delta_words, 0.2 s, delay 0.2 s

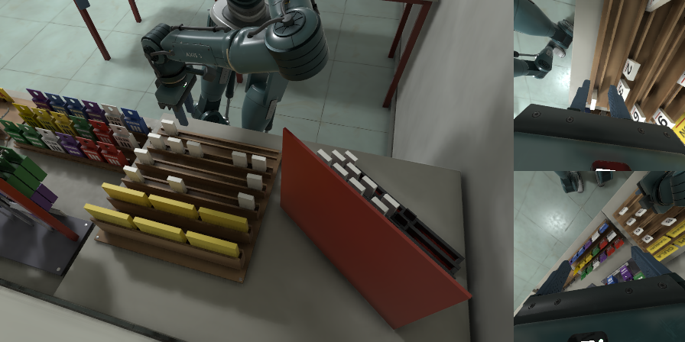R -390 320 654, 0 100 0, 65 0 -76, 110. L -205 596 566, 2 100 1, -29 1 -96, 34. Base. Camera 695, -4 84 55, 100 4 0

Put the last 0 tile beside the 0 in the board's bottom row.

R right 0 L left 65 down 20 away 18 tipaway 0 B500500500
